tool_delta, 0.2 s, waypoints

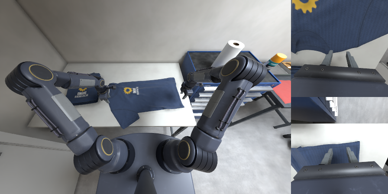R 322 695 461, 0 100 2, 9 2 -100, 45. L -313 699 425, -1 100 2, 9 2 -100, 44. Base. Head 0 57. Camera 1588, 0 84 54, 100 0 0

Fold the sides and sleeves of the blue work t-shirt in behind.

R501508505498500500500 L500507505498500500503
